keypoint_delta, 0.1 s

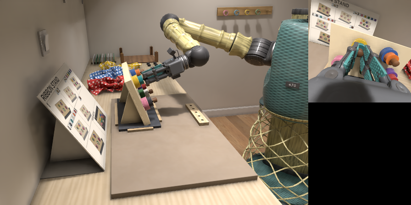R -32 280 983, -93 33 -16, -16 0 99, 15. Base. Camera 1262, -1 37 93, 100 2 0

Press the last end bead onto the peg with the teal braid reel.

R498501500506501471496500532 B500500500
